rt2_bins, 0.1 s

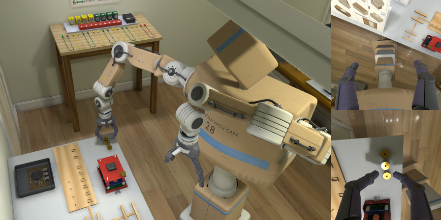R 128 -624 877, -1 1 -100, -87 50 1, 33, tips 0 -25 146, 0 24 146. L 284 -21 1233, 0 0 -100, 0 -100 0, 126, tips 0 75 146, 0 -74 147. Base. Camera 915 409 2095, -60 -50 -62, -67 74 5

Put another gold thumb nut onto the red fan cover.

0 127 127 128 128 128 129 189 128 128 128 128 128 128 128 128 128 128 128 128 0 128 128 128 128 128 128 128 128 128
